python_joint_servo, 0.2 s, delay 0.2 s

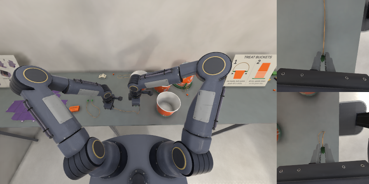R joints -5 49 43 108 -53 63 -13, 370 15 175, 0 0 -100, -100 -2 0, 10. L joints 25 45 27 116 -68 43 136, 404 209 58, 0 0 -100, -99 14 0, 10. Torso joints 572. Base. Head 0 54. Camera 45 1 776, 58 0 -81, 0 -100 0
right.servo_j([-0.084, 0.847, 0.746, 1.881, -0.931, 1.096, -0.220])
right.gripper.move(0.010)
left.servo_j([0.440, 0.792, 0.471, 2.027, -1.187, 0.744, 2.380])
left.gripper.move(0.010)
torso.move(0.572)
base.move(0.000, 0.000, 0.000)
head.move(-0.002, 0.950)

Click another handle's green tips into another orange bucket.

right.servo_j([-0.042, 0.824, 0.758, 1.890, -0.925, 1.103, -0.288])
right.gripper.move(0.000)
left.servo_j([0.465, 0.778, 0.545, 2.028, -1.170, 0.801, 2.071])
left.gripper.move(0.000)
torso.move(0.574)
head.move(-0.001, 0.950)
